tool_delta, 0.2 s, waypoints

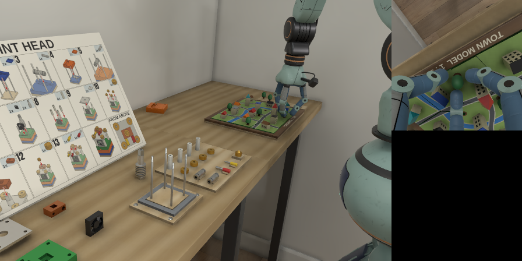R 312 342 1105, 0 100 0, -100 0 1, 26, tips 0 -21 147, 18 11 147, -18 10 147. Base. Camera 380, 2 36 93, 100 -7 0

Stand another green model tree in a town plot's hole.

R493501479500500497501t500500500i500500500m500500500
